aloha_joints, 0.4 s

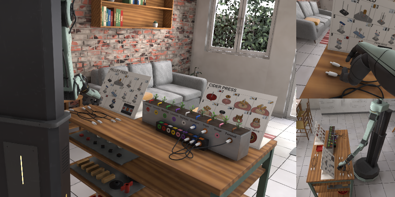R joints -18 23 69 -27 -59 77, 751 151 890, 26 27 -93, 71 -71 0, 12, tips 22 35 129, 23 78 131, 8 53 90, -13 48 80. Torso joints 767. Base. Camera -909 -567 1468, 94 18 -28, 20 -98 5
[-0.309, 0.400, 1.205, -0.477, -1.024, 1.352, 0.10, 0.022, 0.035, 0.129, 0.023, 0.078, 0.131, 0.008, 0.053, 0.090, -0.013, 0.048, 0.080, 0.767, 0.000, 0.000, 0.000]

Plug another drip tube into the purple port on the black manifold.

[-0.284, 0.529, 0.975, -0.383, -0.972, 1.352, 0.10, 0.022, 0.035, 0.129, 0.024, 0.079, 0.130, 0.008, 0.052, 0.089, -0.013, 0.049, 0.079, 0.767, 0.000, 0.000, 0.000]
